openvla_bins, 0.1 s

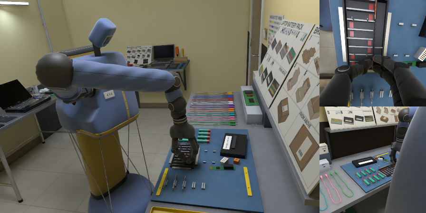R 124 233 1046, 19 92 34, 95 -9 -31, 0, tips 0 -11 176, 15 10 178, -15 10 178. Base. Camera 1454, -10 -93 -36

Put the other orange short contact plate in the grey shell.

128 128 128 128 128 128 6 128 127 128 128 129 128 128 129 128 128 128 128
